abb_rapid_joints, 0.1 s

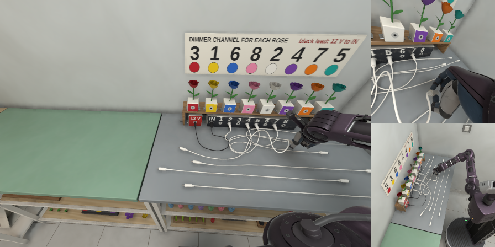R joints 48 115 -74 116 59 -55 111, 289 -546 106, 21 14 -97, 11 -99 -12, 0, tips 4 30 90, 16 44 93, 6 38 52, -8 36 46, -18 36 42. Torso joints 636. Base. Camera 125 -37 543, 67 -29 -68, -39 -92 0
MoveAbsJ [48.1,115.4,-73.6,116.3,59.0,-54.7,110.7], vmax, fine, tool0;
g_MoveTo 0.0;
Set_thumb [4.2,29.7,89.5];
Set_index [16.1,43.8,92.6];
Set_middle [5.6,38.3,52.4];
Set_ring [-8.2,36.2,46.3];
Set_little [-18.3,35.7,42.1];
Set_torso [635.9];
Set_base [0.0,0.0,0.0];

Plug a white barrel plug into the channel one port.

MoveAbsJ [48.1,115.4,-73.6,116.3,59.0,-54.8,110.8], vmax, fine, tool0;
Set_thumb [11.4,41.3,84.9];
Set_index [18.6,31.4,83.3];
Set_middle [5.6,38.3,51.9];
Set_ring [-8.3,36.3,46.6];
Set_little [-18.1,35.6,42.4];
Set_base [0.0,-0.1,0.0];
